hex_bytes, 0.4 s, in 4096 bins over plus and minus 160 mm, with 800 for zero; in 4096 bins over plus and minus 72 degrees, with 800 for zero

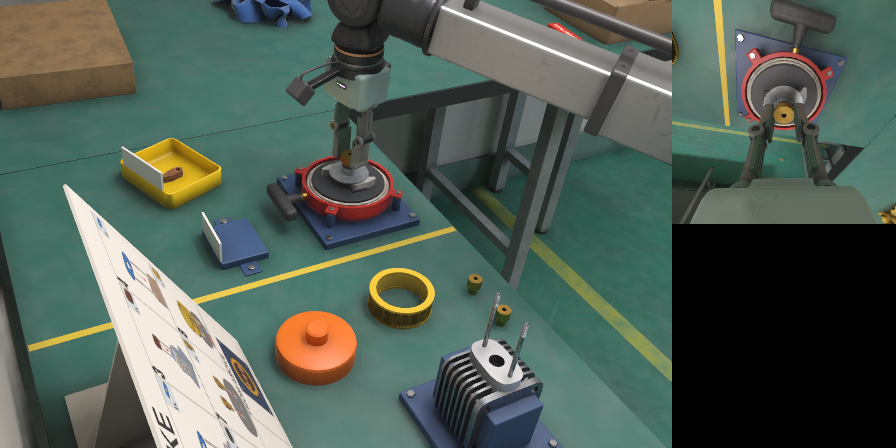R 55 551 868, 0 100 0, -66 0 75, 24. Base. Camera 643, 4 62 79, 100 -6 0

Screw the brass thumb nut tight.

800800800800802C93A47800800800
